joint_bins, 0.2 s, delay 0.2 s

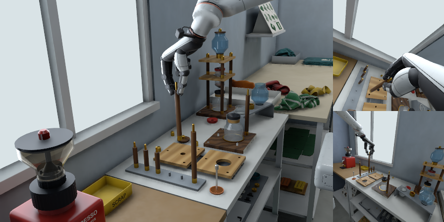R joints -23 8 99 -46 55 41, 648 169 320, 0 -1 -100, 96 -29 0, 7, tips 22 51 176, 33 79 178, 8 79 178, -14 58 82, -30 58 75. Torso joints 531. Base. Camera 121 1099 593, 50 -81 -31, -86 -51 -5

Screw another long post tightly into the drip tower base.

147 125 128 171 118 60 0 128 128 128 128 128 128 128 128 128 127 129 128 128 129 128 128 128 128 128
